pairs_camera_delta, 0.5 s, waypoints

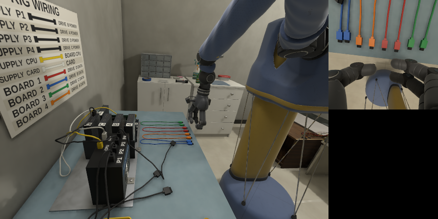R 169 85 798, -12 91 39, -16 -41 90, 27, tips 0 -25 159, 15 24 160, -15 24 160. Base. Camera 1231, 7 -91 -41

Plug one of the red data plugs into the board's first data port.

position x=-3 y=+2 z=+1 rotation rx=-0.1 ry=+0.0 rz=-0.1 grip=+1 thumb thumb_x=+0 thumb_y=+0 thumb_z=+0 index index_x=+0 index_y=+0 index_z=+0 middle middle_x=+0 middle_y=+0 middle_z=+0 | base forward=+0 left=+0 turn_left=+0.0
